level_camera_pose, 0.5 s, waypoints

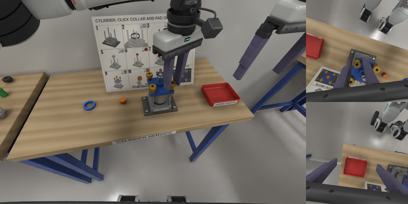R 316 227 306, 0 100 0, -98 0 -20, 128. L 64 279 312, 0 100 0, -81 0 -59, 33. Base. Head 0 50. Camera 424, 0 77 64, 100 0 0
R579557326500600500402500480128 L516570328500600500419500441033 B500500500 E500500

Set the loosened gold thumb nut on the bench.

L516570328500600500401500513000
